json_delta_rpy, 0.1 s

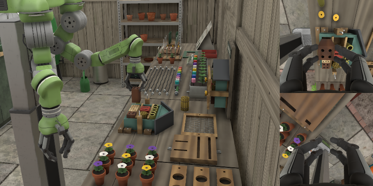R 292 -573 208, 1 1 -100, -71 -70 -1, 20, tips 19 -18 147, 18 18 147, -18 18 146, -18 -18 147. L 413 183 181, 0 0 -100, 100 -1 0, 40, tips 18 28 146, 18 -28 146, -18 -28 146, -18 28 146. Base. Camera 753 -1432 771, -18 92 -35, 98 18 -3

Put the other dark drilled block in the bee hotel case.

{"left": {"position": {"x": 0.2, "y": -0.1, "z": -3.1}, "grip": 0.20}}
